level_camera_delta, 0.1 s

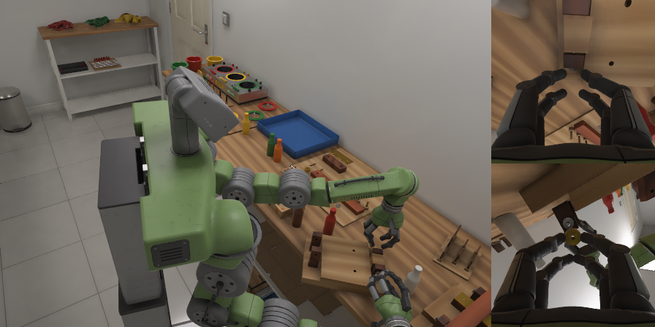R 449 864 626, 16 9 98, -89 -42 19, 20, tips 18 -18 146, 18 18 146, -18 7 142, -18 -6 142. L 473 872 777, -1 100 0, -98 -1 19, 20, tips 18 18 146, 18 -18 146, -18 -18 147, -18 18 146. Base. Camera 961, 2 59 80, 100 -4 0

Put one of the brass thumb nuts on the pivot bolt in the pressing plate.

R500500500500500500485t500512495i500483494m500496498r500505498 L500515501500500501501t500500500i500499500m500500500r500500500 B500500500
